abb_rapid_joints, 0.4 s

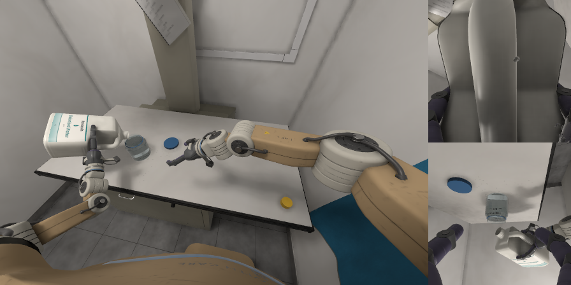R joints 79 -12 -99 66 -27 -9 -2, 423 229 1029, 24 75 -62, -95 31 0, 92, tips 0 -55 146, 0 54 147. L joints -1 42 -31 68 64 0 31, 439 630 1024, 81 53 24, -3 46 -89, 111, tips 0 68 145, 0 -60 148. Torso joints 603. Camera 95 20 1473, 67 13 -73, 19 -98 0
T_ROB_R: MoveAbsJ [79.0,-11.9,-99.0,66.1,-26.7,-9.2,-2.3], vmax, fine, tool0;
T_ROB_R: g_MoveTo 91.9;
T_ROB_R: Set_thumb [0.0,-54.7,146.3];
T_ROB_R: Set_index [0.0,53.8,146.5];
T_ROB_L: MoveAbsJ [-0.8,41.8,-30.6,67.8,64.2,0.4,31.4], vmax, fine, tool0;
T_ROB_L: g_MoveTo 111.3;
T_ROB_L: Set_thumb [0.0,68.1,144.7];
T_ROB_L: Set_index [0.0,-59.8,147.7];
Set_torso [603.2];

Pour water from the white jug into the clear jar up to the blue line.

T_ROB_R: g_MoveTo 92.3;
T_ROB_R: Set_thumb [0.0,-54.9,146.3];
T_ROB_R: Set_index [0.0,53.6,146.5];
T_ROB_L: MoveAbsJ [-0.7,41.5,-30.0,66.8,63.6,1.2,33.6], vmax, fine, tool0;
T_ROB_L: g_MoveTo 96.3;
T_ROB_L: Set_thumb [0.0,24.3,146.7];
T_ROB_L: Set_index [0.0,2.5,134.8];
